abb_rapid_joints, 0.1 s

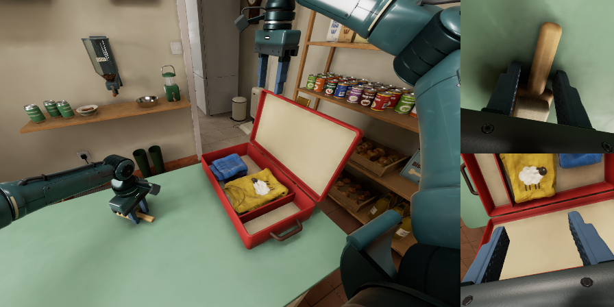R joints 130 45 -108 69 112 -110 -67, 495 -342 401, 0 0 -100, 100 0 0, 65. L joints 86 12 -111 60 97 -70 -86, 562 81 12, 1 2 -100, -72 69 1, 36. Torso joints 377. Base. Head -26 35. Camera 108 -38 521, 73 -35 -58, -43 -90 0
T_ROB_R: MoveAbsJ [130.2,45.0,-108.0,68.7,112.2,-110.4,-66.5], vmax, fine, tool0;
T_ROB_R: g_MoveTo 64.6;
T_ROB_L: MoveAbsJ [86.0,11.5,-110.8,59.8,96.9,-69.8,-85.8], vmax, fine, tool0;
T_ROB_L: g_MoveTo 35.6;
Set_torso [376.7];
Set_base [0.0,0.0,0.0];
Set_head [-25.8,35.5];

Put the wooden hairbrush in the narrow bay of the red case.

T_ROB_L: g_MoveTo 28.6;
Set_base [-0.2,0.0,0.0];
Set_head [-25.6,35.5];
